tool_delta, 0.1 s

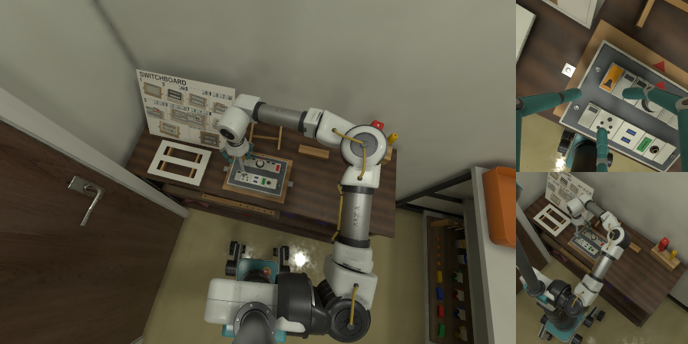R -75 849 362, 0 100 0, 97 0 -25, 63, tips 0 -38 200, 33 19 200, -33 19 200. Base. Camera 952, 0 93 36, 100 0 0

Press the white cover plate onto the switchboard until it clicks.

R500500500500500500536t500472500i523514500m477514500 B500500500
